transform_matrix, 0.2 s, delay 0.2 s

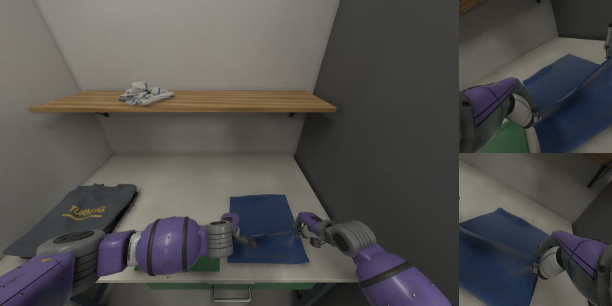R 398 -259 874, 2 15 -99, 100 4 3, 0, tips 16 45 123, 24 56 126, 4 52 124, -12 49 122. L 393 -25 876, 1 -15 -99, -100 6 -2, 0, tips 15 -41 124, 16 -56 125, 4 -53 124, -12 -49 122. Base. Head 0 34. Camera 93 0 1452, 83 0 -56, 0 -100 0
right matrix: -0.041 0.999 0.024 0.398 0.988 0.037 0.149 -0.259 0.148 0.030 -0.989 0.874; gripper: 0.000; thumb: 0.016 0.045 0.123; index: 0.024 0.056 0.126; middle: 0.004 0.052 0.124; ring: -0.012 0.049 0.122
left matrix: -0.068 -0.998 0.014 0.393 -0.987 0.065 -0.149 -0.025 0.148 -0.024 -0.989 0.876; gripper: 0.000; thumb: 0.015 -0.041 0.124; index: 0.016 -0.056 0.125; middle: 0.004 -0.053 0.124; ring: -0.012 -0.049 0.122
base: 0.000 0.000 0.000
head: -0.001 0.599

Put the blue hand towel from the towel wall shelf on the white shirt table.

right matrix: -0.048 0.999 -0.002 0.435 0.988 0.047 0.149 -0.260 0.149 0.005 -0.989 0.847; thumb: 0.019 0.069 0.110; index: 0.020 0.037 0.117; middle: 0.005 0.047 0.122; ring: -0.012 0.050 0.122
left matrix: -0.034 -0.999 -0.007 0.431 -0.989 0.035 -0.147 -0.025 0.147 0.001 -0.989 0.846; thumb: 0.019 -0.069 0.109; index: 0.020 -0.038 0.117; middle: 0.004 -0.047 0.121; ring: -0.013 -0.049 0.122
head: -0.003 0.598
